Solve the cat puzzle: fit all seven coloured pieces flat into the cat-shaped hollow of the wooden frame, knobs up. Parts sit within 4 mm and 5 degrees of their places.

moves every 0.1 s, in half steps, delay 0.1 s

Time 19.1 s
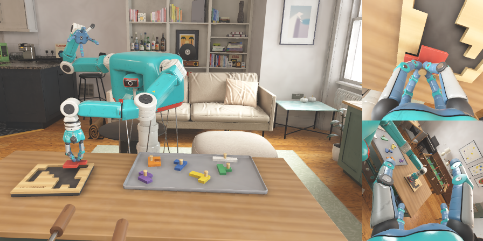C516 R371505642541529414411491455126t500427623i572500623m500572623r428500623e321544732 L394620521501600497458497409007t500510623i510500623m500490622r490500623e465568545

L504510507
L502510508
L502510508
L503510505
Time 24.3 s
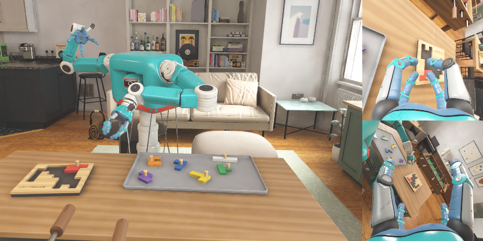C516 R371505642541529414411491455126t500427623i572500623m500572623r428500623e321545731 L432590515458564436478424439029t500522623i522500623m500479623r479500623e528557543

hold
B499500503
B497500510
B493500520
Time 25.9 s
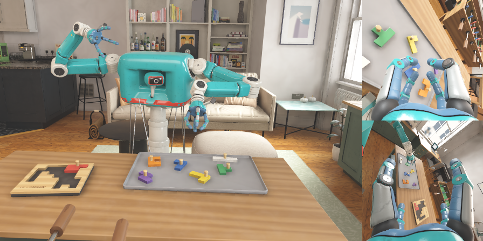C516 R408505625579530447446492416126t500427623i572500623m500572623r428500623e320545674 L526591547496565424512425435029t500522623i522500623m500479623r479500623e593559620

L495490512 B473503584
B473504592
B475503602
R497502504 B477504600
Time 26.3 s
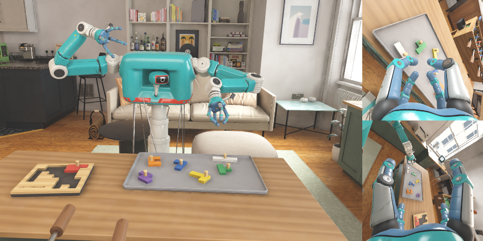C516 R422505627588529463464492407126t500427623i572500623m500572623r428500623e327545657 L553590573511564424525424439029t500522623i522500623m500479623r479500623e604559657

L497498504 B478507589
B480509585
B482509583
L498502501 B484511573
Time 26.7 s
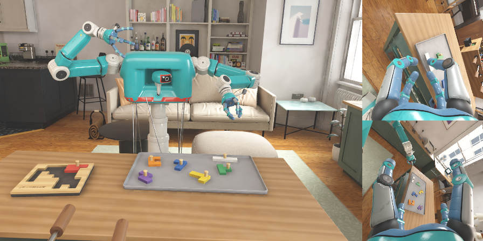C516 R434505629593529479481492402126t500427623i572500623m500572623r428500623e335544641 L573590599525564427535424445029t500522623i522500623m500479623r479500623e609558691

B487513562
B491514553
L499504498 B494515543
B497516528
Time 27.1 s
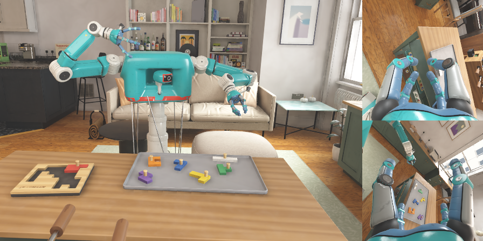C516 R442505631595529489492492401126t500427623i572500623m500572623r428500623e342544632 L582590616533564430541424449029t500522623i522500623m500479623r479500623e608559711

R496502502 L497500499 B503516521
R497502504 B512517523
B522518523
B533517523
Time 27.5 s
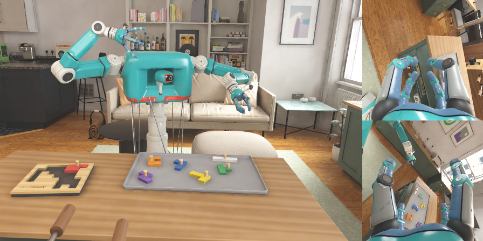C516 R452505626596529500502491400126t500427623i572500623m500572623r428500623e352545616 L593590626540564434546424454029t500522623i522500623m500479623r479500623e609559722

B542516531
B548517541
B553518549
B557519554
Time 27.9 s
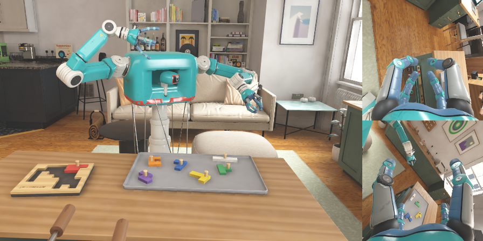C516 R473505607594529516519492402126t500427623i572500623m500572623r428500623e377545581 L612590631550564442553424462029t500522623i522500623m500479623r479500623e612559729

B557519553
R502502499 B555520552
B551521547
B547522542
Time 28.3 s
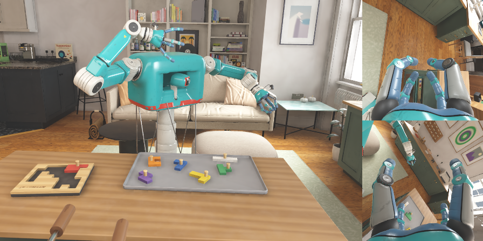C516 R501507583590529533536494407126t500427623i572500623m500572623r428500623e410543546 L633591633560565453559425471029t500522623i522500623m500479623r479500623e614557737

B535521539
B520520535
B506518523
R492494511
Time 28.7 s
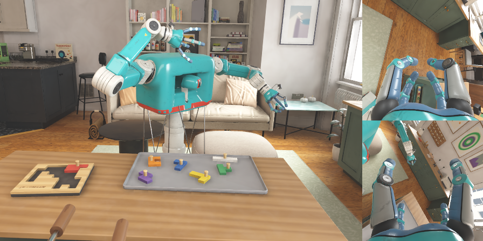C516 R514505583587529539543491410126t500427623i572500623m500572623r428500623e427539533 L643590640563564456561424476029t500522623i522500623m500479623r479500623e617555741

hold
hold
hold
R497496513 L501502511
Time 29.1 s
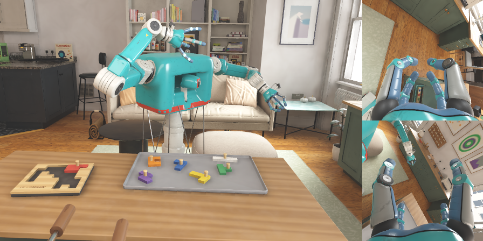C516 R515506581587529540544492411126t500427623i572500623m500572623r428500623e429541532 L643590641564564457561424477029t500522623i522500623m500479623r479500623e616556742

hold
hold
hold
hold
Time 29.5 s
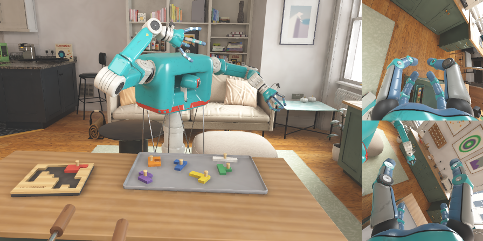C516 R515506582587529541544492411126t500427623i572500623m500572623r428500623e429540532 L643590642564564458561424477029t500522623i522500623m500479623r479500623e615555743

hold
R503504510495500507500t500508500i492500500m500492500r508500500 L497502508500500500500 B500500500
R505510504490500516500t500512500i488500500m500488500r512500500
R510516497482502531500t500511500i489500500m500489500r511500500 L503502505
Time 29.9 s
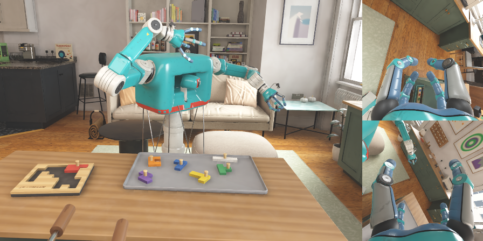C516 R516507582585535539545491411118t500434624i566500624m500566624r434500624e430537532 L643590642564564458561424476029t500522623i522500623m500479623r479500623e615556742

R515524495475502544500t500509499i490500499m500490499r510500499
R521534496469502549500t500506500i490500500m500490500r510500500
R522546495469502549500t500505500i489500500m500489500r511500500
R524556490475502540500t500505500i488500500m500488500r512500500
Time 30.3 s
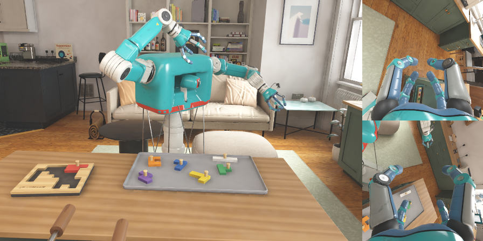C516 R519516579567569527547488413097t500444623i554500623m500554623r446500623e440522532 L643589642564564458561424476029t500522623i522500623m500479623r479500623e615555742

R523562488481502525500t500506500i489500500m500489500r511500500
R520566487487502514500t500508500i489500500m500489500r511500500
R521566489491500505500t500508500i488500500m500488500r512500500
R521566489t500509500i488500500m500488500r512500500
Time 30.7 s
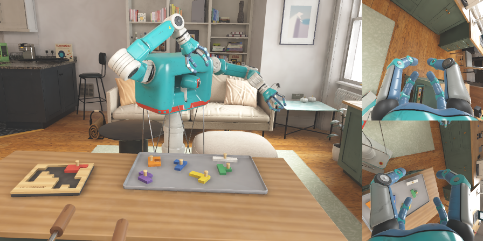C516 R524530574558580518548485414076t500452623i541500623m500541623r459500623e444525531 L643590642564565458561424476029t500522623i522500623m500479623r479500623e615555742

R521566489497498499500t500508500i488500500m500488500r512500500
R521568489497498499500t500511500i487500500m500487500r513500500
R521566489496500497500t500512500i487500500m500487500r513500500
R521566489496500497500t500512500i494500500m500494500r506500500
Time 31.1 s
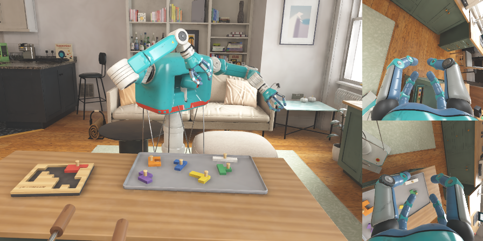C516 R528545570558579517549483414050t500464623i527500624m500527624r473500624e442534530 L643590642564565458561424476029t500522623i522500623m500479623r479500623e615555742

R521566489496498500500t500513500i494500500m500494500r506500500
R521568489t500508500i497500499m500497499r503500499
R520568487497500499500t500508497i485500494m500485494r515500494
R520568487497500499500t500503500i499500500m500499500r501500500
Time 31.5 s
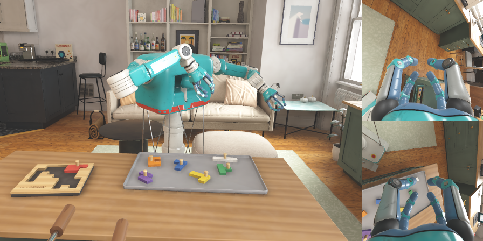C516 R533560567559579516549481415031t500476623i520500622m500520622r480500622e441544530 L643590642564565458561424476029t500522623i522500623m500479623r479500623e615555742

R520568487496498500500t500506498i493500497m500493497r507500497
R521568489496498500500t500512496i487500494m500487494r513500494
R521568489t500501500i501500500m500501500r499500500
R520568487497500499500t500497502i508500503m500508503r492500503
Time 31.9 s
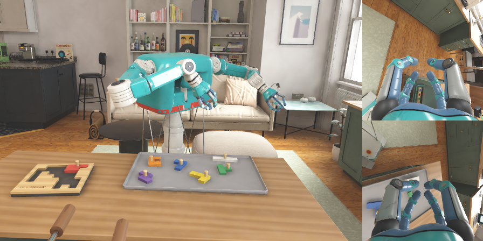C516 R537575563559579515550479416011t500485620i509500618m500509618r491500618e441553531 L643590642564565458561424476029t500522623i522500623m500479623r479500623e615555742

R520568487497498499500i512500505m500512505r488500505
R519568488496498500500
R519568488
R519568488496498500500
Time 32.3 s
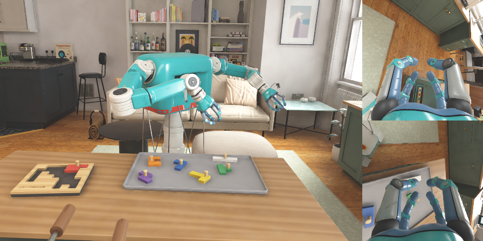C516 R542589559559579514551477417029t500479623i521500623m500521623r479500623e441561533 L643590642564565458561424476029t500522623i522500623m500479623r479500623e615555742

R519570488496498502500
R520568487495498512500
R523566488493498526500
R523560488490498541500
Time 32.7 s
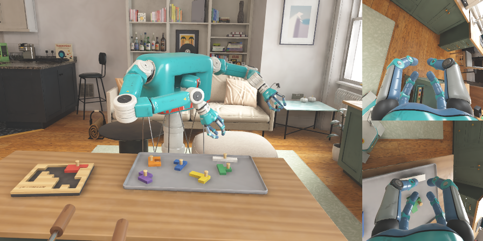C516 R546604555551585512554479419029t500479623i521500623m500521623r479500623e447567535 L643589642564565458561424476029t500522623i522500623m500479623r479500623e615555742

R523556488487498554500
R522544491486498561500
R520532495485500559500
R513518498489500544500
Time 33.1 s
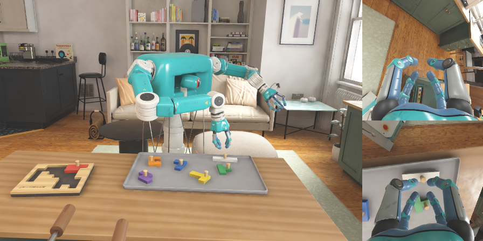C516 R550615551512599503561495421029t500479623i521500623m500521623r479500623e471563537 L643590642564565458561424476029t500522623i522500623m500479623r479500623e615555742

R505510502493500526500
R499504503495500512500
R500502504
hold
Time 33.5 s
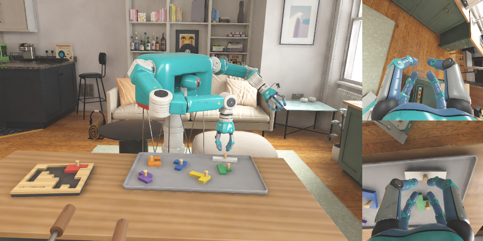C516 R551616551500600500562500421029t500479623i521500623m500521623r479500623e478561539 L643590642564565458561424476029t500522623i522500623m500479623r479500623e615555742

hold
hold
hold
hold
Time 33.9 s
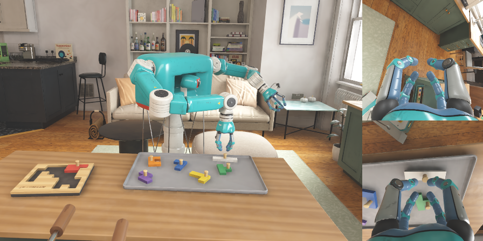C516 R551616551500600500562500421029t500479623i521500623m500521623r479500623e478561539 L643590642564565458561424476029t500522623i522500623m500479623r479500623e615555742

R497502508
hold
hold
hold
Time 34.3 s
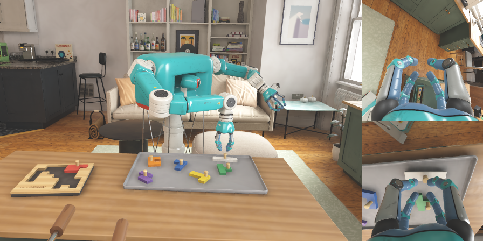C516 R551616551500600500561500421029t500479623i521500623m500521623r479500623e478562539 L643590642564565458561424476029t500522623i522500623m500479623r479500623e615555742

R501502506
R504504507
R507512510
R507520510
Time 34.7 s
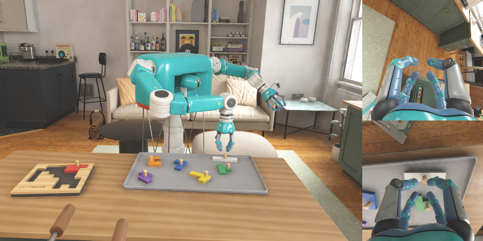C516 R552617552500600500561500421029t500479623i521500623m500521623r479500623e479562540 L643590642564565458561424476029t500522623i522500623m500479623r479500623e615555742

R505526509
R504528507
R501528506
R498524505t500504500i497500500m500497500r503500500
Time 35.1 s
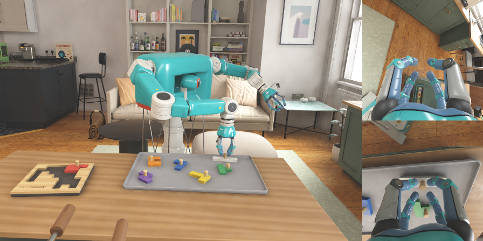C516 R553623553500600500561500421029t500479623i521500623m500521623r479500623e480565541 L643590642564565458561424476029t500522623i522500623m500479623r479500623e615555742

R498516505t500505498i493500497m500493497r507500497
R500508504t500503500i497500500m500497500r503500500
R500504504t500505498i492500497m500492497r508500497
R497502504500500500500t500500501i501500501m500501501r499500501
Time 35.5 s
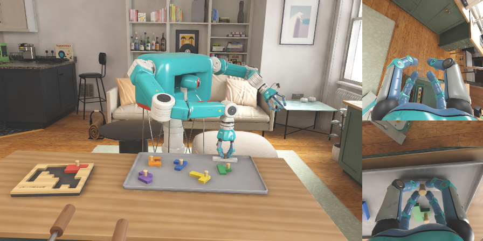C516 R553625553500600500561500421020t500483622i517500622m500517622r483500622e480566542 L643590642564565458561424476029t500522623i522500623m500479623r479500623e615555742

Rt500503499i495500498m500495498r505500498
Rt500501501i500500502m500500502r500500502
R500500504t500503500i498500501m500498501r502500501
Rt500503501i498500502m500498502r502500502
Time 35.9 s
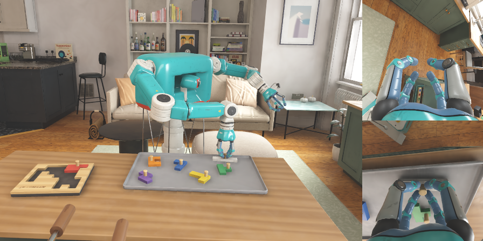C516 R553626553500600500561500421016t500485623i514500623m500514623r486500623e480566542 L643590642564565458561424476029t500522623i522500623m500479623r479500623e615555742

Rt500504500i496500500m500496500r504500500
Rt500504500i495500500m500495500r505500500
Rt500505500i495500500m500494500r506500500
Rt500502499i496500498m500496498r504500498
